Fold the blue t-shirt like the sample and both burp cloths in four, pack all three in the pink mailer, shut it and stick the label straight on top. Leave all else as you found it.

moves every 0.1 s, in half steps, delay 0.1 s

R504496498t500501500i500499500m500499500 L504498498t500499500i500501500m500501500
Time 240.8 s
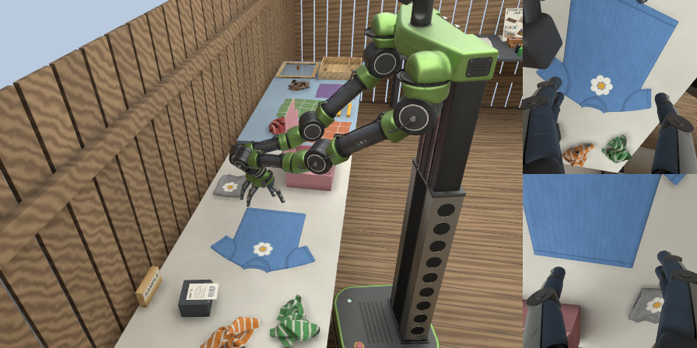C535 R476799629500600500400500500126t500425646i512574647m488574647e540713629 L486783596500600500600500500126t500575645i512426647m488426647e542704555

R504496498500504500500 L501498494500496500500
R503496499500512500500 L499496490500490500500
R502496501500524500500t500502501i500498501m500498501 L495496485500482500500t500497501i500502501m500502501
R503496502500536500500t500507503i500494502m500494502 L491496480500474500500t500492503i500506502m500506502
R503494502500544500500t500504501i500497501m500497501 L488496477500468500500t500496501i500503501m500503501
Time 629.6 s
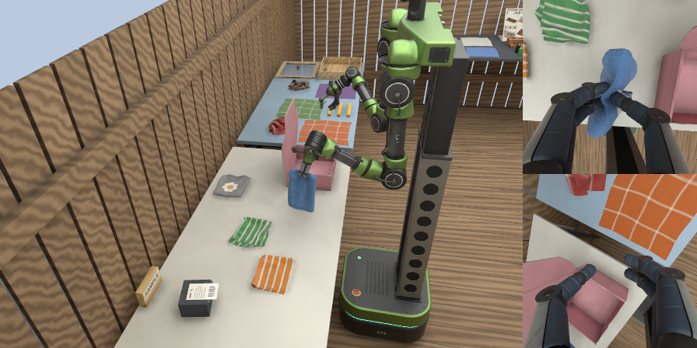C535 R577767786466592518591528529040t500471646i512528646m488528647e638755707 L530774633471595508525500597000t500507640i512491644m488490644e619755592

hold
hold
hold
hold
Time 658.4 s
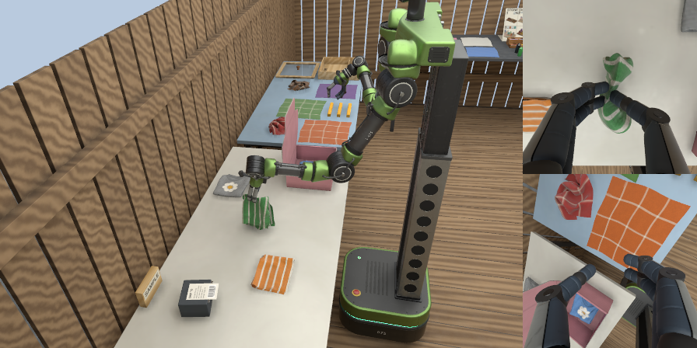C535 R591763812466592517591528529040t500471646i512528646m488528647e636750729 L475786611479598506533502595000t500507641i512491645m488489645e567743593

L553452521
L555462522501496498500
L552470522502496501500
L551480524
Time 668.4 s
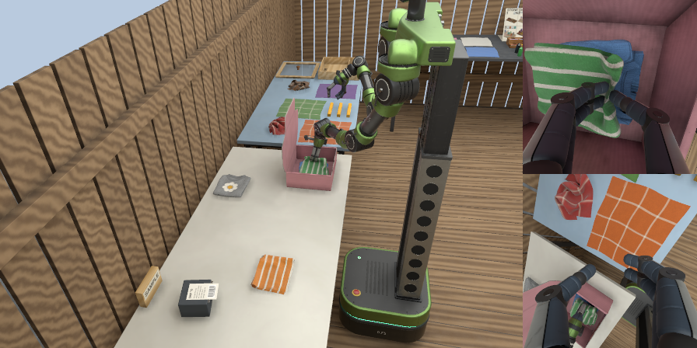C535 R591763812466592517591528529040t500471646i512528646m488528647e636751729 L553820732475597492523514596000t500507642i512491645m488489645e594740641

L501498498
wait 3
L501500498503500499500
L502500497505502499500t500492496i500508496m500509496
L502500497505502499500t500507502i500495500m500496500
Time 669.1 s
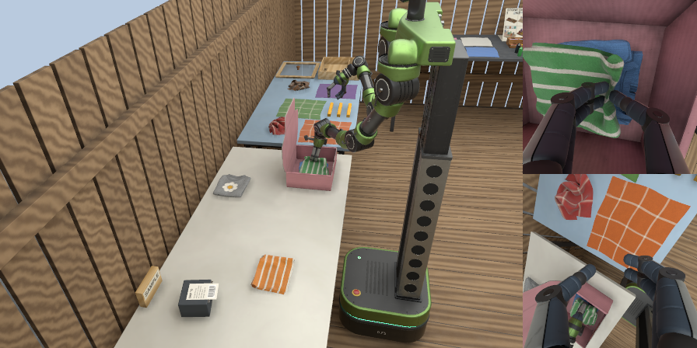C535 R591763812466592517591528529040t500471646i512528646m488528647e636751729 L553820732475597494523512597000t500507642i512491645m488489645e594740641

L500500496507502500500t500518504i500486502m500487502
L500500496508500498500t500520504i500483502m500485502
L500502496508500498500t500514502i500488501m500489501
L500502496508500498500t500505500
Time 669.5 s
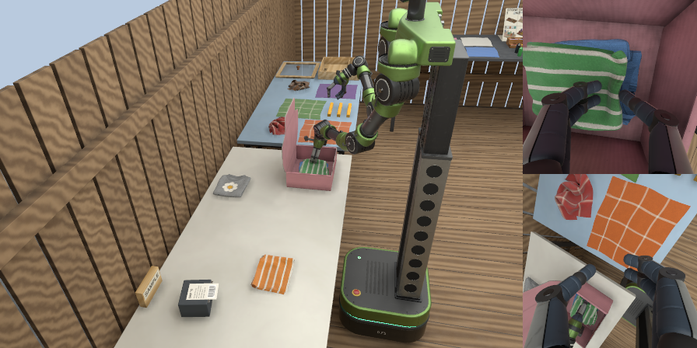C535 R591763812466592517591528529040t500471646i512528646m488528647e636751729 L553820732476597498524508597032t500526646i512476646m488476647e594742638

L502498497i500499500
L502488497505502499500
L500474496505502499500
L500458496505502499500
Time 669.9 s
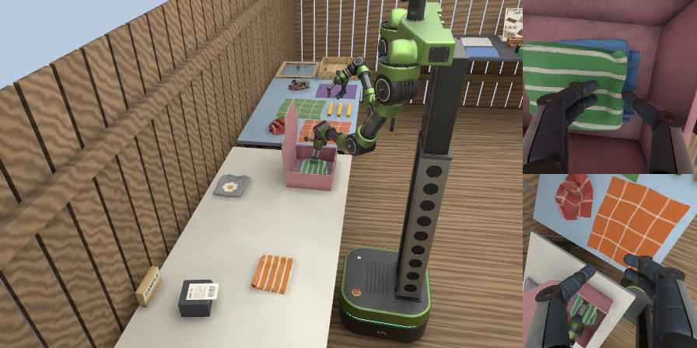C535 R591763812466592517591528529040t500471646i512528646m488528647e636751729 L553819732477597501525505597034t500526645i512475646m488475646e594743636

L500444493507500497500
L500438493508500498500
L499438490i500499500
L498442487504500500500
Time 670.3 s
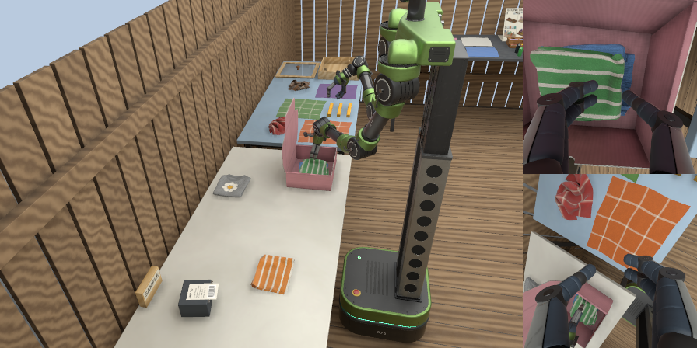C535 R591763812466592517591528529040t500471646i512528646m488528647e636751729 L553810731478597505525500597034t500526645i512475646m488475646e595745632

L497444482
L495446474502500501500
L494446468501500503500t500501500m500499500
L491448462
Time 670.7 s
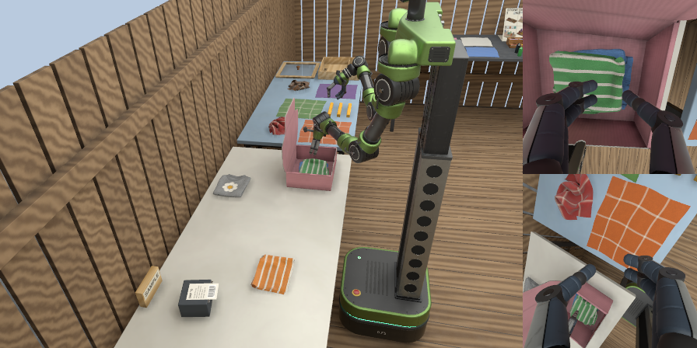C535 R591763812466592517591528529040t500471646i512528646m488528647e636750729 L552801728477597507525499597035t500527645i512474646m488475646e596747628

L489452456i500499500
L486454450501500503500
L486456442
L484458439
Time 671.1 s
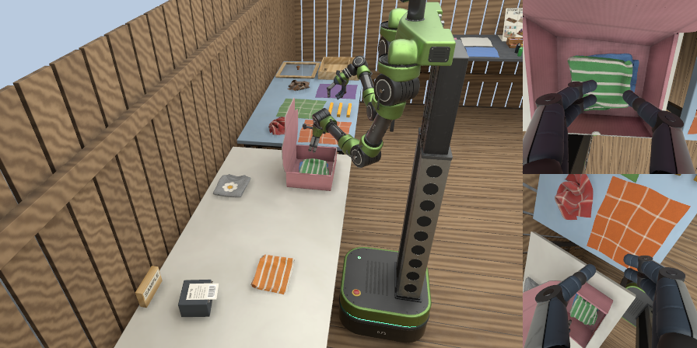C535 R591763812466592517591528529040t500471646i512528646m488528647e636750729 L550793720476597507525499597036t500527645i512474646m488474647e598749622

L483462436t500501500m500499500
L484470441499500502500
L488476451
L494486468
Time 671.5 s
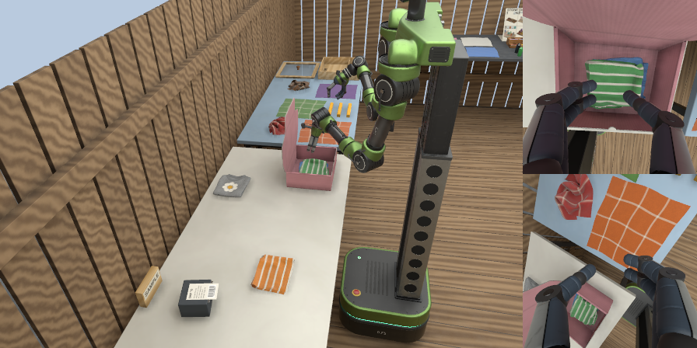C535 R591763812466592517591528529040t500471646i512528646m488528647e636750729 L547788711475597507525499597038t500528645i512473646m488473647e599751616

hold
hold
hold
L497498482
L492498463
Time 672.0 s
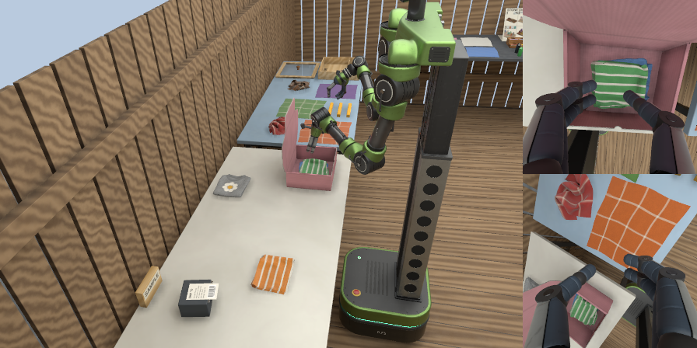C535 R591763813466592517591528529040t500471646i512528646m488528647e636750729 L547787709475597507525500597038t500528645i512473646m488473647e599752615

L485500437
L481502420
L476504408
L474504405
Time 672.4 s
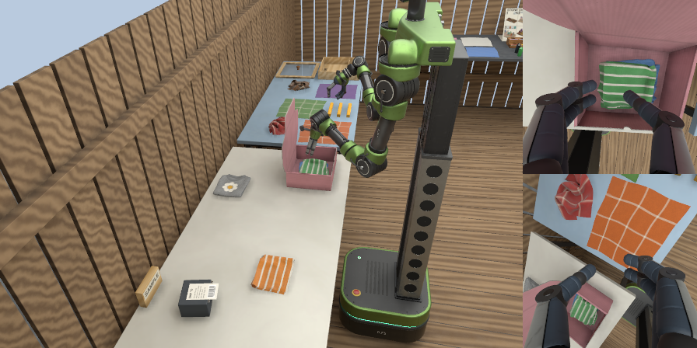C535 R591763812466592517591528530040t500471646i512528646m488528647e636750729 L544787699475597507525500597038t500528645i512473646m488473647e602753608

L472504403
L474506405
L474508405
L474508405
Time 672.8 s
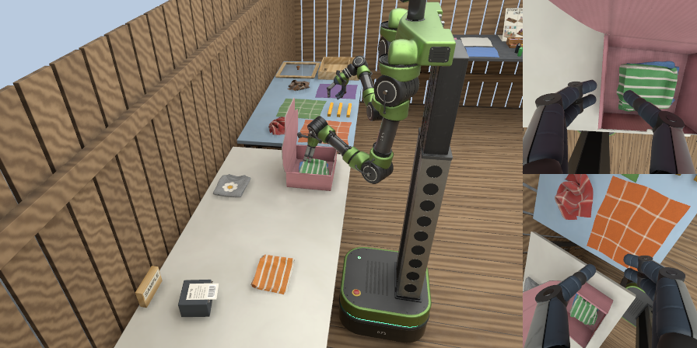C535 R591763812466592517591528529040t500471646i512528646m488528647e636750729 L540788683475597507525499597038t500528645i512473646m488473647e607755599

L472508403
L472508403
L472510403
L473510406
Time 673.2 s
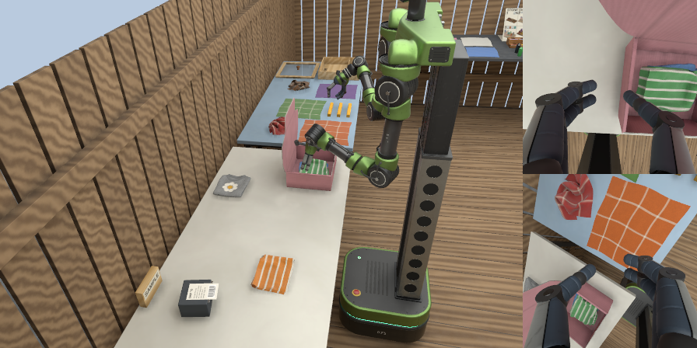C535 R591763812466592517591528529040t500471646i512528646m488528647e636750729 L535790668475597507525499597038t500528645i512473646m488473647e612755594

L474512405
L473512406
L473514406
L470514407
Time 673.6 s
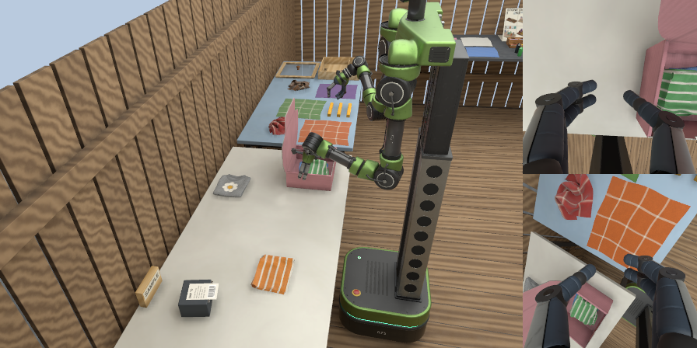C535 R591763812466592517591528529040t500471646i512528646m488528647e636750729 L531792652475597507525499597038t500528645i512473646m488473647e616755592

L470516407
L470518407
L470522407
L469522409
